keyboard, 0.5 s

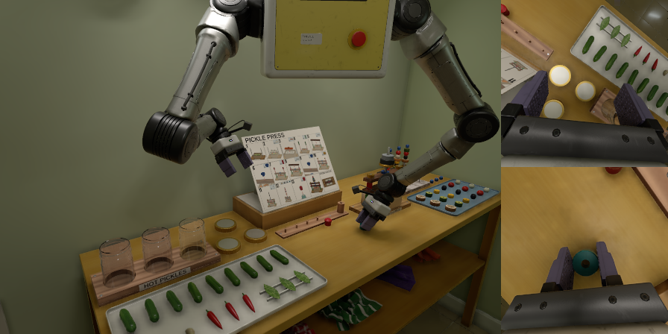R 426 562 1054, -50 87 -4, -8 0 100, 34. L -36 314 966, 52 79 -32, -50 -2 -86, 94. Base. Camera 594, 0 31 95, 100 0 0

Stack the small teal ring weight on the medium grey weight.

R> d19 r93 w28 q16 x34
